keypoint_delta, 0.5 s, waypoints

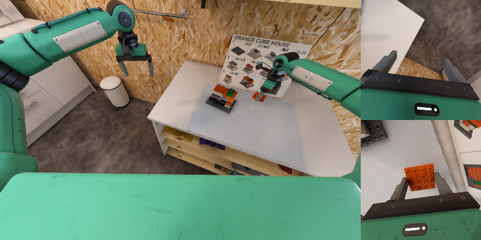R 471 505 524, 0 100 0, 64 0 77, 63. L -192 338 496, 0 100 0, -100 0 1, 110. Base. Camera 573, 0 82 57, 100 0 0

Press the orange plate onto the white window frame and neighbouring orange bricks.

R367433507511500504491500495 L499500500501500501501500501
